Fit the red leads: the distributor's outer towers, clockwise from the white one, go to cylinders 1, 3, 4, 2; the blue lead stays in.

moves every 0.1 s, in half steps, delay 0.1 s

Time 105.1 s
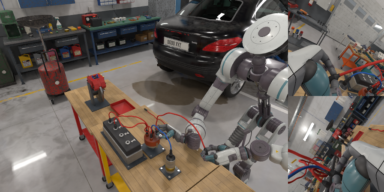C532 R510719480404500471471500596000t525543633i527571635m509556579e605747572 L571694421435542564570500571002t524458632i527426634m509444578e728656361

Ri500501500
hold
Rt500500499i500501499
Rt500498499i500502499
Rt500493501i499508500m500499504
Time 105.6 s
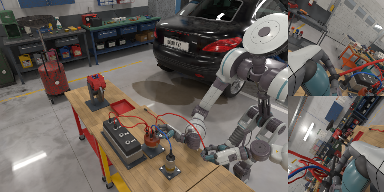C532 R510719480404500471471500596004t525540633i527573635m509556579e605747572 L571694421435542564570500571002t524458632i527426634m509444578e728656361

R500502500t499489501i498512500m500498509
Rt499492501i499509501m500498509
Rt499498500m500499508
Rt500502500m500500505
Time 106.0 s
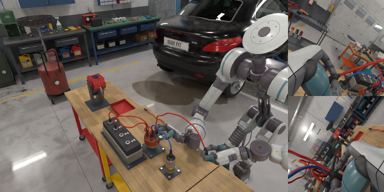C532 R510720481404500471471500596018t525530633i526584635m509554588e605747572 L571694421435542564570500571002t524458632i527426634m509444578e728656361

R504498501t500502500m500501504 L499500502
R524492508 L497500508498502499500
R547484517501498498500e547520510 L493500517497504498500
R560468526502496497500e555522520 L477498538495510496500
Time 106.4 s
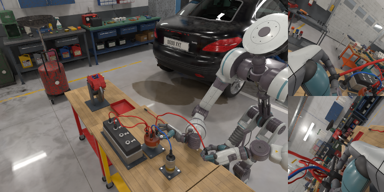C532 R513719481404500471471500596016t524533633i526584635m509555592e609749573 L570695422436543564571500571002t524458632i527426634m509444578e727657360

R557452534503492492500e534514535 L459494557494516495500
R531446542505486489500e509500553 L436484565497520498500e409530489
R504452545508480486500e491490567 L417474564502522501500e395524491
R486460549508474481500e479482581 L405464550506520505500
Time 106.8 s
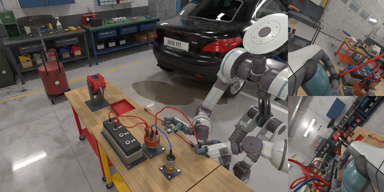C532 R523709489407508464463499593016t524533633i526584635m509555593e613750583 L561692434445545570579500562002t524458632i527426634m509444578e709663359

R476468554510470480500e472474593 L404460534513516507500
R473474555511468481500e468466603 L408456522516514509500
R471480553513468482500e466456606 L408456515516512512500
R469486554516468482500e465446610 L410460509517512510500
